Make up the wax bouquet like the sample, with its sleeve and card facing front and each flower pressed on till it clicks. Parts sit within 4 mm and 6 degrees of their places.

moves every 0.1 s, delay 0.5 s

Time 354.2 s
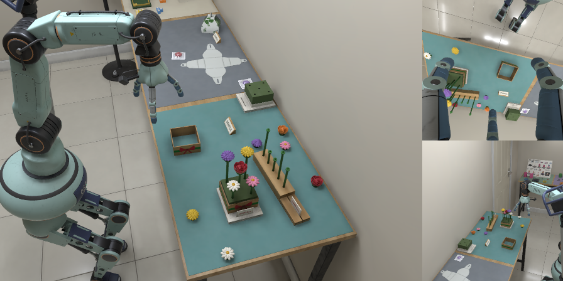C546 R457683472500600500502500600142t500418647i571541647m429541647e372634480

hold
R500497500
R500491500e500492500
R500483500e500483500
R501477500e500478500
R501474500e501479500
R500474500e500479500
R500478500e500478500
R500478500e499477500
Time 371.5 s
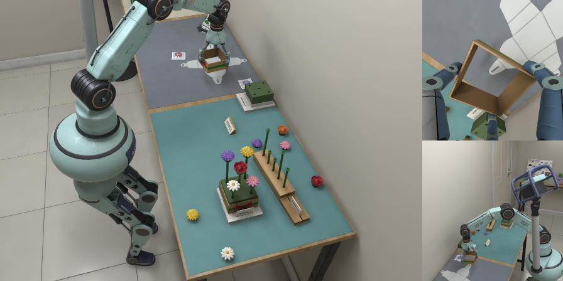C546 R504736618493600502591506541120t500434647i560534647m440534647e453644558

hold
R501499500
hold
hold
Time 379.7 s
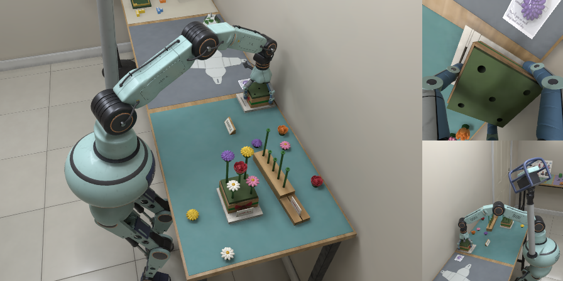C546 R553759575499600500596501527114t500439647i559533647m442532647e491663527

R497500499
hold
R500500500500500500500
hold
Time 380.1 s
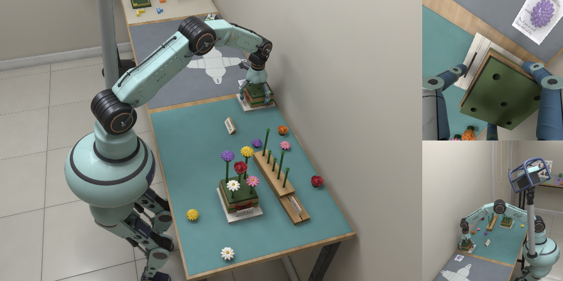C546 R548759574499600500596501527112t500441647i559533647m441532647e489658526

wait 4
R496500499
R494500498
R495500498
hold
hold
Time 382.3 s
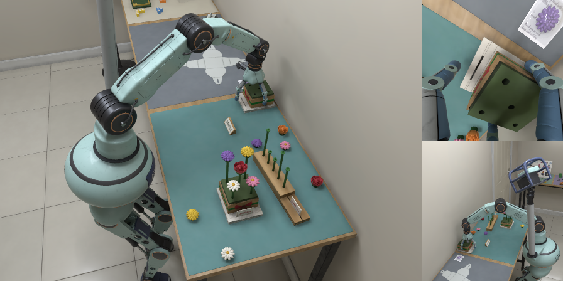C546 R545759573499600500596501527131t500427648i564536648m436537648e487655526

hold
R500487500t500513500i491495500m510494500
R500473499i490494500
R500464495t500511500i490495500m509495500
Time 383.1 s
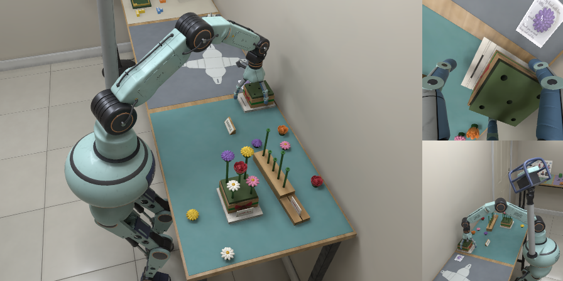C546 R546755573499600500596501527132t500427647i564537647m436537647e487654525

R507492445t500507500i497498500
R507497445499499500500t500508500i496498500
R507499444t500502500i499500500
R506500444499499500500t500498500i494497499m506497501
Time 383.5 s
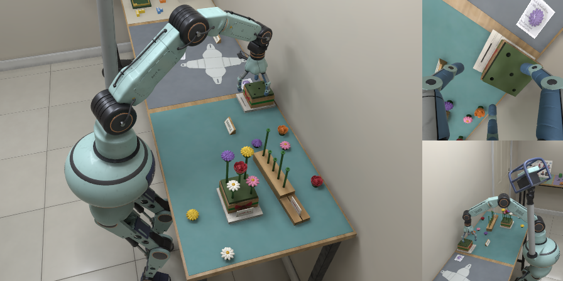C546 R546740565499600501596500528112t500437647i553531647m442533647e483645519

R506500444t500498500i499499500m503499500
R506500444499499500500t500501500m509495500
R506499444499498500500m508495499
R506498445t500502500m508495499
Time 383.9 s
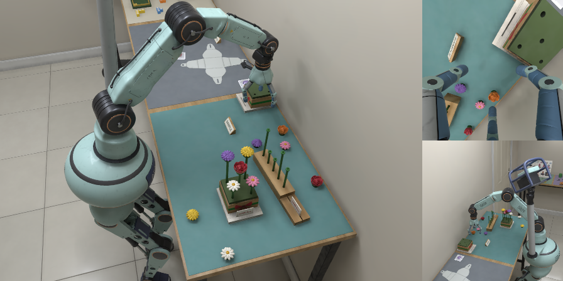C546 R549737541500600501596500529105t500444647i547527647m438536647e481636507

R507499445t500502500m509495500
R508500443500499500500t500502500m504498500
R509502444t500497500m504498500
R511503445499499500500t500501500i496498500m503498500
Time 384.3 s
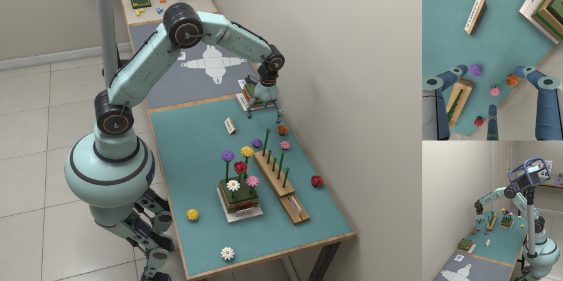C546 R551737519500600500595500530101t500442647i545526647m442534647e480632496

R513504446499499500500t500506500i490494499m509495500
R515505446t500502500i498499500m502499500
R516507446499499500500t500507499i495497499m508495499
R517508447t500499500i506504500m497502500
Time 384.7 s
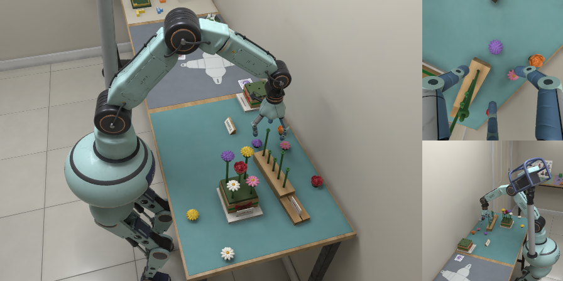C546 R554737492500600501595500532092t500445647i545526647m452528647e480630486

R518509448499499499500
R519512449t500498500
R518514448
R511515449500499500500
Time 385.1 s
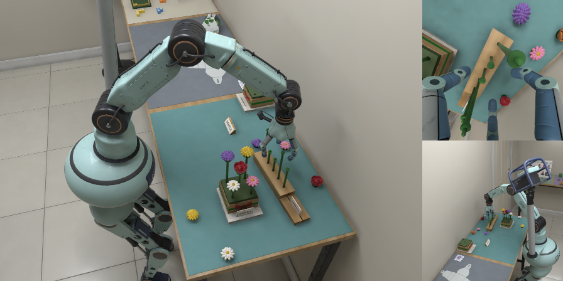C546 R560739468499600501594500533082t500448647i540523647m457525647e484634476

R503515450
R494512461499499499500
R488507475
R491502488
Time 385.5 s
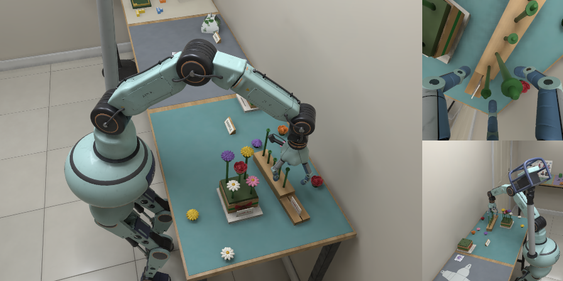C546 R568744445500600500594500535088t500448647i545526647m455526647e491643465

hold
R500500500
hold
hold
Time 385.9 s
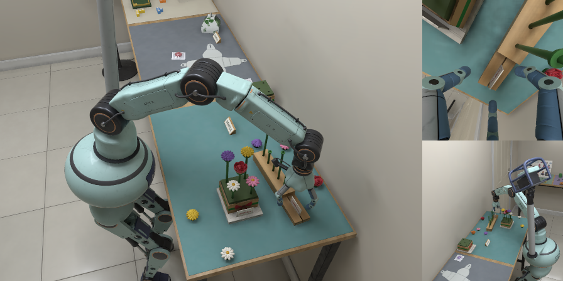C546 R568749426500600501593500536088t500448646i545526647m455526647e495651455

hold
hold
R501505502t500505500i491495500m509495500
R501511504
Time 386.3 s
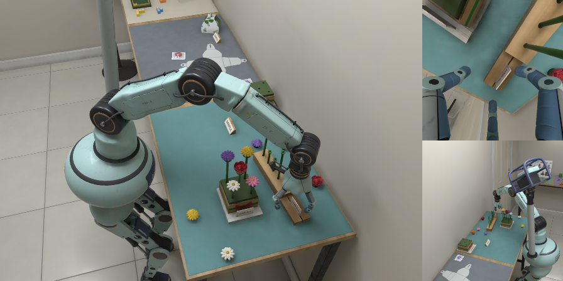C546 R566750424500600500593500536088t500448646i545526647m455526647e493650454

R501515503t500505500i496497500m504497500
R500516501t500505500i497498500m503498500
R500514500t500505500
R500511500t500501500i499499500
Rt500502500i495497499m505497499
R500502500
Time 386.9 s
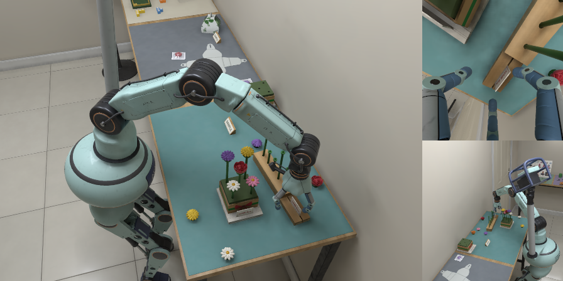C546 R566752425500600500593500536078t500451646i540523647m460523647e494651454

Rt500502500
Ri500501500m500501500
hold
hold
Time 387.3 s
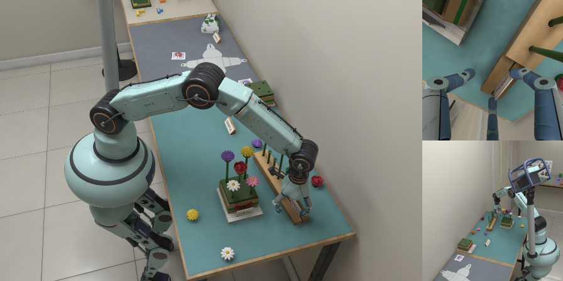C546 R566758425500600500593500536071t500456646i538522647m463522647e496654454

Ri499501501m501501500
Rm501501500
hold
Ri498500500
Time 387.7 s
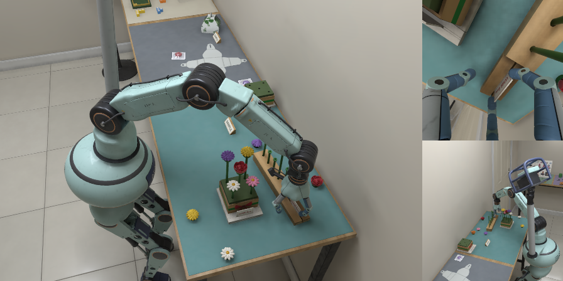C546 R566758425500600500593500536068t500458646i537520646m464520646e496654453

Rm501500500
Ri498499499
hold
Ri498499499m502500500
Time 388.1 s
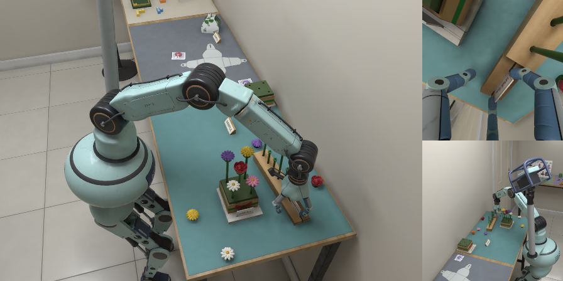C546 R566758425500600500593500536069t500458646i537522647m463521647e496654453

Ri498499500
hold
Ri497499500
hold
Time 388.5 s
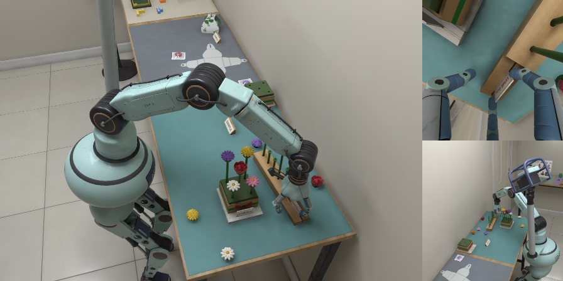C546 R566758425500600500593500536069t500458646i537521647m463521647e496654453

hold
R500490500
R502480501
R510473505499501500500m503499499
R516472511
R512474525499501500500
R502479538499501499500m503499500
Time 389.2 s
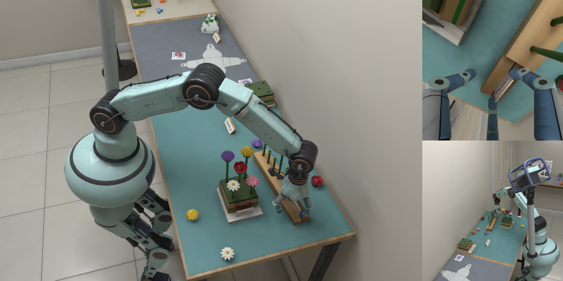C546 R566758425500600500593500536069t500458646i537521647m463521647e496654453

R492485547499501499500
R486489551
R483493550
R481495550500501500500i497500499
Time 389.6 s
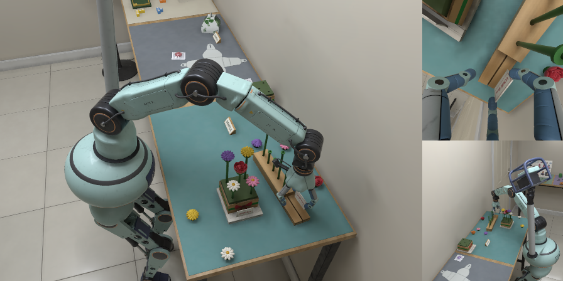C546 R570748428500600499594500535068t500458646i536521647m463521646e495652456

R480496551499501500500
R479497551
R480498550500501500500
R480499551500501500500
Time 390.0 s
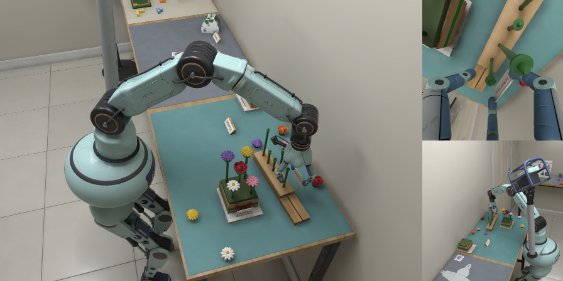C546 R569741444501600497594500534068t500458646i536521647m463521647e491642466

R481500550500501500500m504500500
R482501550500501500500i497500500
R483501551
R484501552500501500500
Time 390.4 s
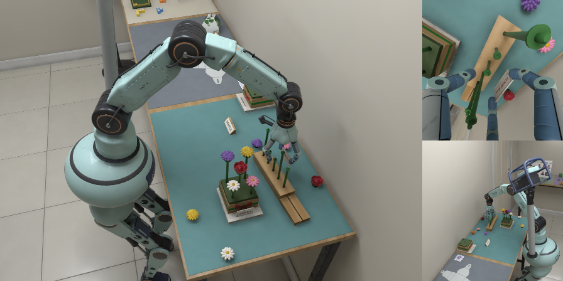C546 R560739469502600496594500533068t500458646i536521646m463521647e484633476

R485501553499501500500i497500500
R486501552m503499499
R487501552500501500500
R486501552
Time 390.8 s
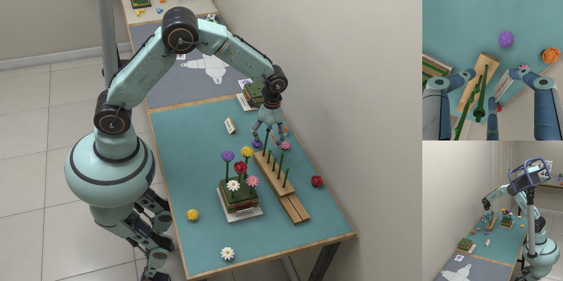C546 R551739491502600495595499531068t500458646i536521646m464521647e479629486

R486501552500501500500i496500500
R486501552499501500500
R486503552
R486507551500501500500
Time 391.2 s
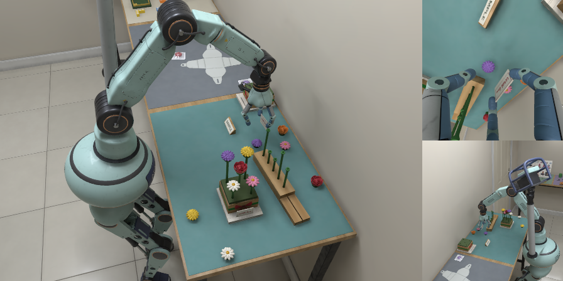C546 R545739514502600493595500530068t500458646i537521647m464521647e476628495

R486510551500501500500
R487514549
R488520544500501500500i496499499
R489525537
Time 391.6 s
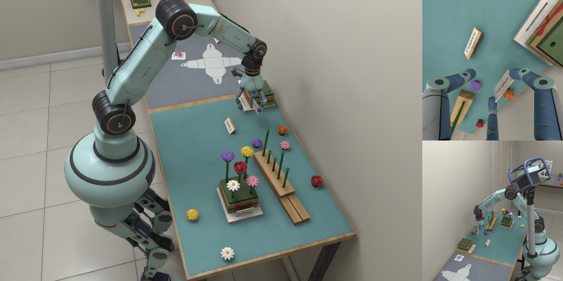C546 R539740537503600491596500529068t500458646i537522647m464521646e475630505

R494523522500500500500
R498518508
R500510501
R500504500
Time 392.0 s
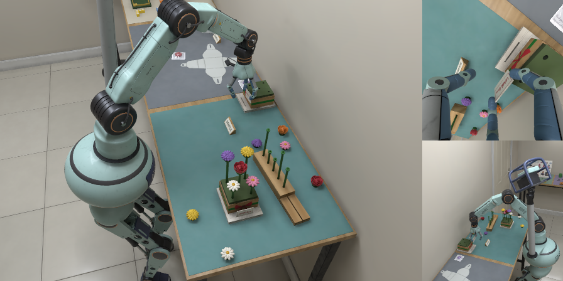C546 R533744559503599490596500528068t500458646i537522647m464521646e476636517

hold
hold
Ri497499500
hold
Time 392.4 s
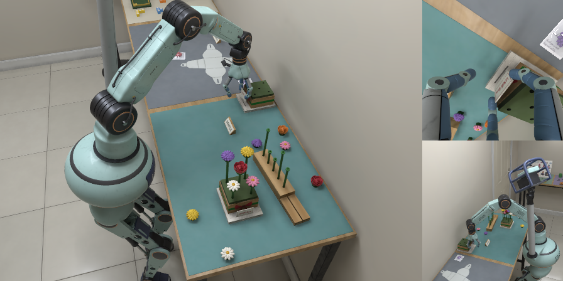C546 R530753570503599489596500527068t500458646i536521646m464521646e478643525

hold
R500501499
R500502499
R501503499
hold
R500501500
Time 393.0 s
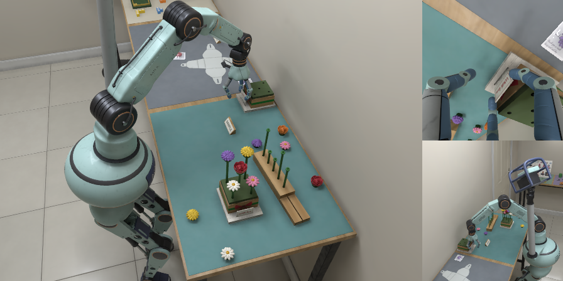C546 R530754570503599490596500527068t500458646i536521647m464521646e478644526

hold
Rm504500500
Ri496499499
hold
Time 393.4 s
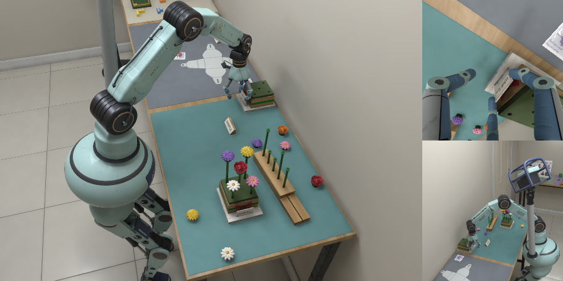C546 R531755569503599490596500527068t500458646i536521647m464521646e478644526

Rm504499500
hold
hold
Ri497500500
R501501500
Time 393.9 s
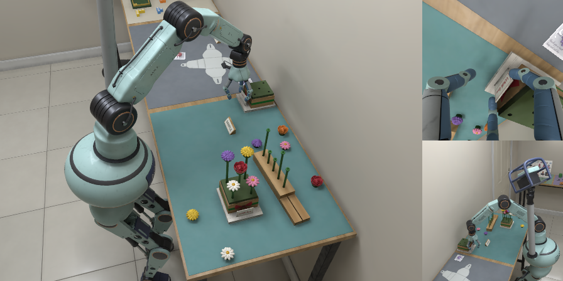C546 R531755569503599490596500527068t500458646i536521647m464521647e479644526

R501502501
R500502501
R500502500m504499499
R500503499
hold
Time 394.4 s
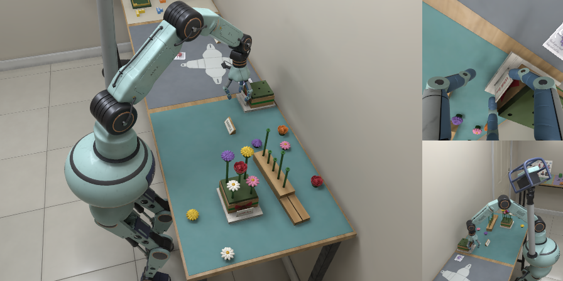C546 R531755569503599490596500527068t500458646i536520646m464521647e479644526

Ri496500499
Rm503499499
hold
hold
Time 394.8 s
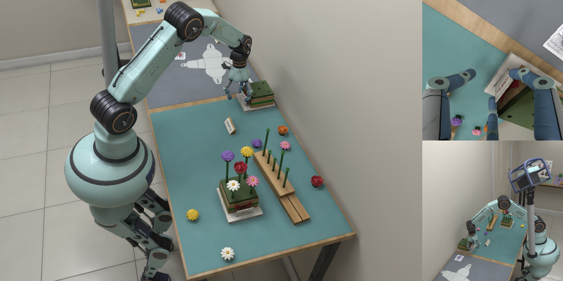C546 R531756569503599490596500527068t500458646i537521647m464521647e479645526

hold
hold
R499501501i496500500
R499502502
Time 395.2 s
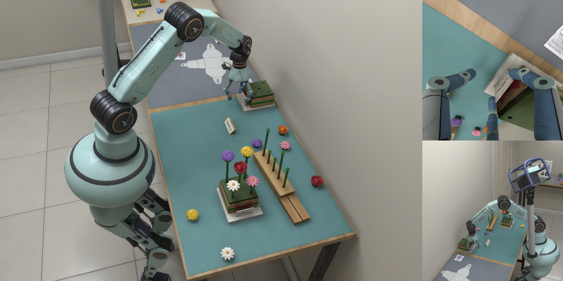C546 R531757569503599490596500527068t500458646i536521646m464521646e479645526

R498503502500502498500
R497503501501504496500
R497504499504503496500m503500500
R499504497507501497500
R500504496508500498500
R500503497507499498500m504500500
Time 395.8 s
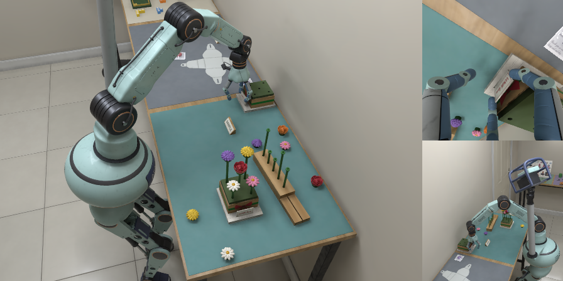C546 R530757570503599490596500526068t500458646i536521647m464521646e479645526

R500502498
R499501499501500500500
hold
hold
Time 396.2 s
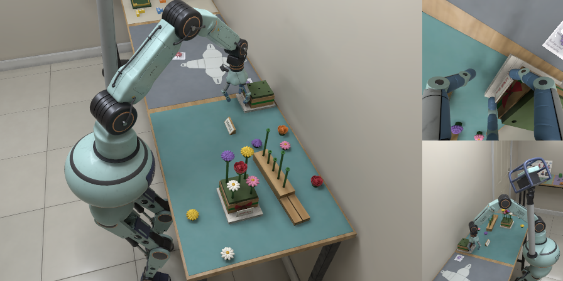C546 R530759569508600497597493523068t500458646i536521647m463521646e478643525

R500499500t500494500i503503500m498502500
Rt500493500i505504500m496504500
R500499500i506504500m495504500
R500498500m495503500
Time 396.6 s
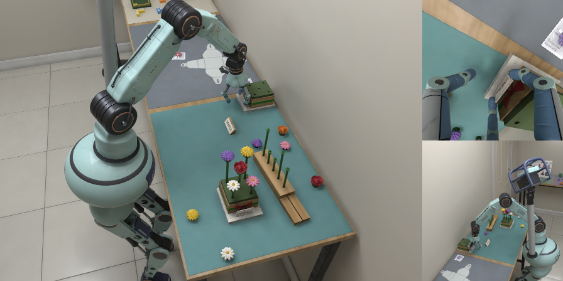C546 R530760569509600501597491523068t500458646i536521647m463521647e477641522

R500494500i503501500m497501500
R500490501m498500500
R500487501
R500486500
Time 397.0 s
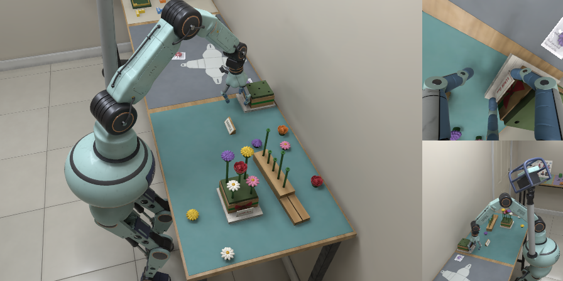C546 R530760569509600501597491523076t500452646i539524647m461524647e477641522

R500491500
hold
hold
hold
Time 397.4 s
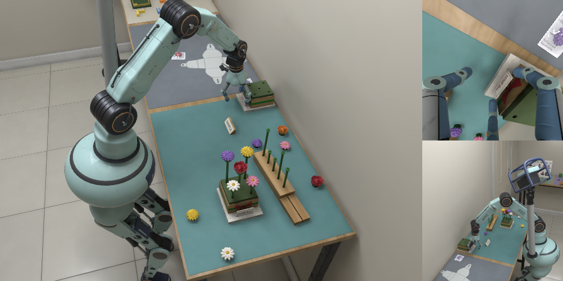C546 R530756569509600501597491523082t500451646i542525647m458525647e477640522

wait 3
R500491498t500502500i498498500m502499500
R498483495t500506499i493495499m507496499
R493479482t500501500i499499500m502499500
R489480468500500501500t500506500i493496499m507496499
R485484457t500500501i499500500m500499500
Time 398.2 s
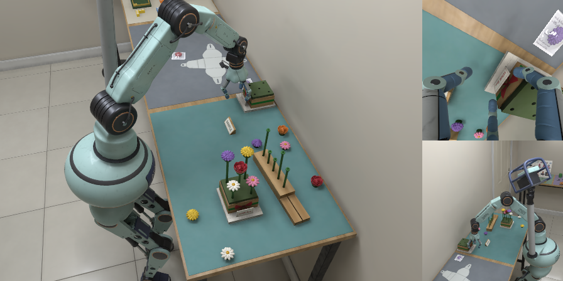C546 R530753569509600501597491523082t500451646i542525647m457525647e475638521

R483490452500500501500t500505499i494496499m506496499
R482495450t500499500i502501500m498501500
R482499449499500501500
R483501450i503502501m497502501
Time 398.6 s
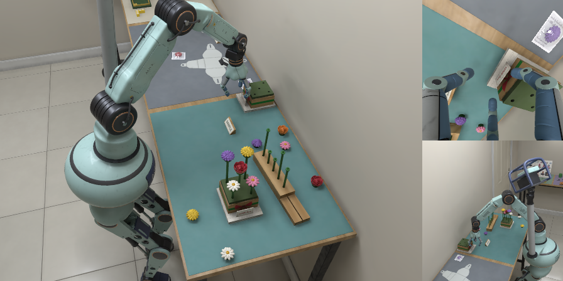C546 R528748566509600501597491523074t500455646i539522646m461523646e473633517

R484503450499500502500
R484504450
R484505450
R484505449499500501500
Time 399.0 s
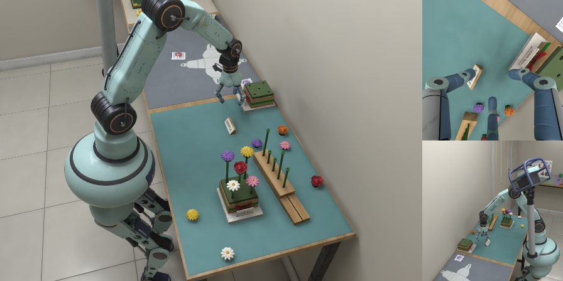C546 R521743545509600502597491523067t500458646i535520646m465520646e465623504

R484504448
R485504447499500501500
R485503449
R485503449499500501500
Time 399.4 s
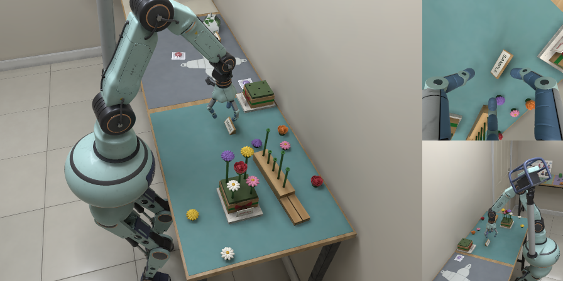C546 R513744523507600502597493523073t500456646i539522647m461522647e459617494

R484503448
R484503448498500501500
R484503448
R486503448499500501500
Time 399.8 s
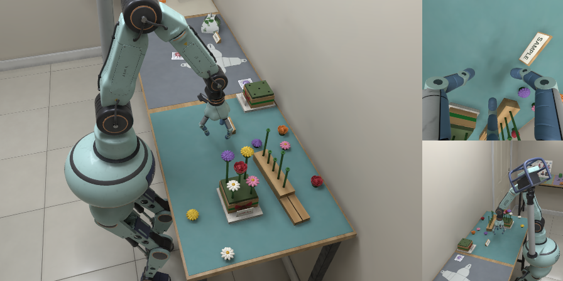C546 R506746501506600502597494523073t500456646i539522647m461522647e453614485

R487504447
R490504445499500501500
R494504444498500502500
R501504446
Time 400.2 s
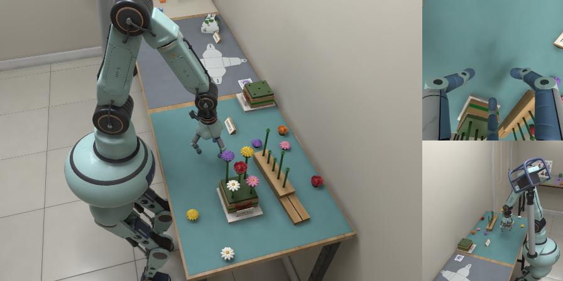C546 R498747479505600502597495523073t500456646i538522647m461522647e449612479

R506504446
R510505446
R513505446499499501500
R517505448
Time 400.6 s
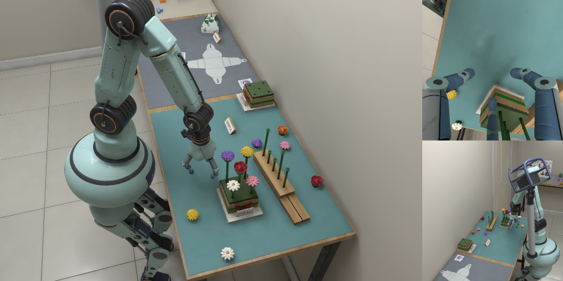C546 R492749456504600502597495524073t500456646i538522647m461522647e449612473

R520506450499500501500
R522506450
R522506451
R522506451499500501500
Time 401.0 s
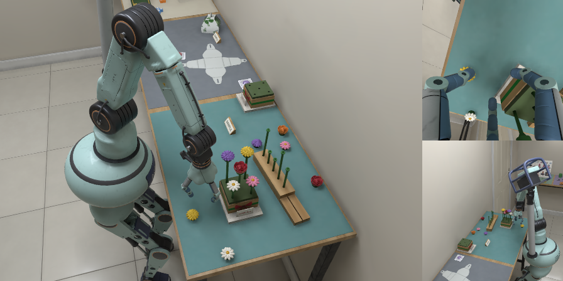C546 R494750433503600501597497524073t500456646i538522647m461522647e455616463

R521505453
R517504460
R512503470
R506501484
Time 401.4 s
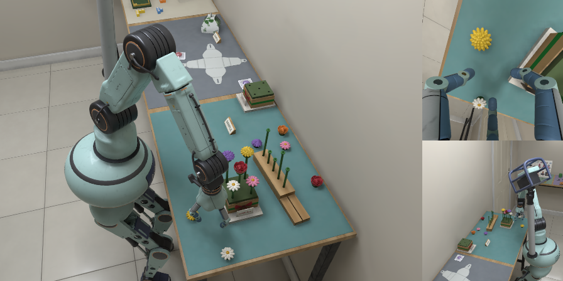C546 R502753410501600501597498524073t500456646i538522647m461522647e463624450

R502500495499500500500
hold
hold
hold
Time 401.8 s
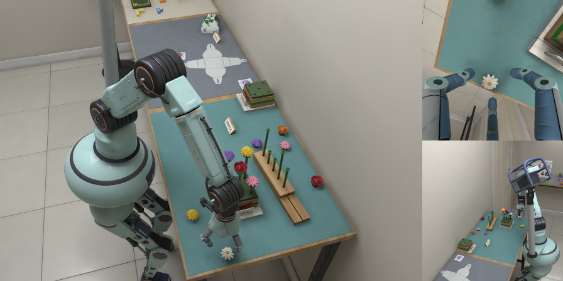C546 R510755390500600501597500524073t500456646i538522647m461522647e469634438

hold
hold
R501507502t500505500i496497500m504497500
R502514503
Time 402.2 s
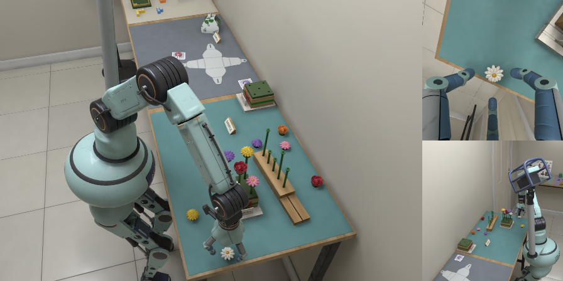C546 R512755386500600500597500524073t500456646i538522647m461522647e470636436

R502518502t500505500i496497500m505497500
R501517501t500505500i495498500m505498500
R500513501t500505500i495498500m505498500
R499508500t500505500i495498500m505497500
Rt500505500i495497500m505497500
